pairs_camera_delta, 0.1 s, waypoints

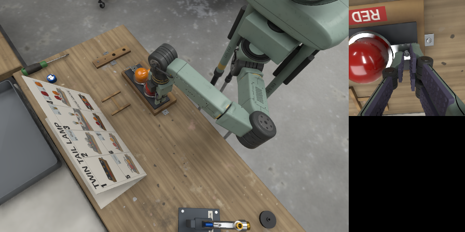R -63 -73 893, -11 41 90, 53 79 -30, 8. Camera 1714, 11 -42 -90

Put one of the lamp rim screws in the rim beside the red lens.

position x=-1 y=-3 z=+1 rotation rx=-3.5 ry=+12.6 rz=+27.3 grip=-8
